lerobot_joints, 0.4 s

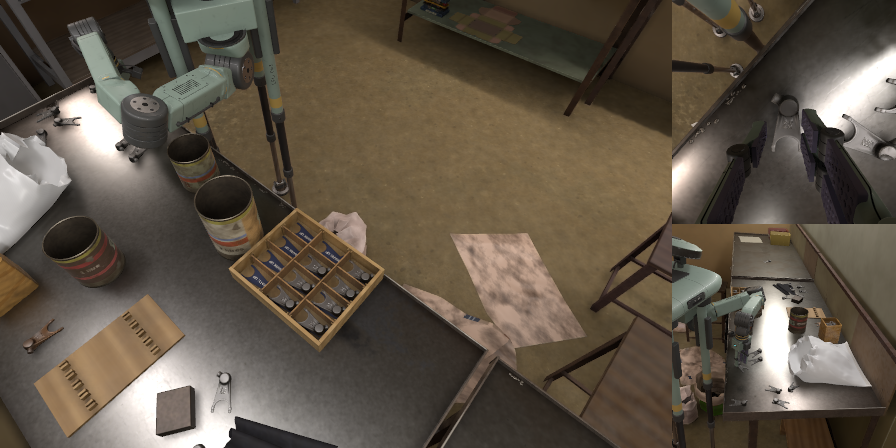R joints 36 102 73 132 66 96 117, 145 -311 47, 2 6 -100, 95 -31 0, 35. Torso joints 609. Base. Camera 1289 -87 840, -53 20 -82, 37 93 -1
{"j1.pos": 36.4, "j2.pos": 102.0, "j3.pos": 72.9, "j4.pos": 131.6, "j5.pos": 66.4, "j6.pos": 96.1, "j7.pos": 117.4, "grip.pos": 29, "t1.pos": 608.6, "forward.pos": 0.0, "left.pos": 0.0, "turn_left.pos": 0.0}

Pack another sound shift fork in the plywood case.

{"j1.pos": 36.5, "j2.pos": 101.3, "j3.pos": 74.8, "j4.pos": 131.2, "j5.pos": 64.3, "j6.pos": 97.8, "j7.pos": 118.6, "grip.pos": 23, "t1.pos": 608.6, "forward.pos": 0.0, "left.pos": 0.0, "turn_left.pos": 0.0}
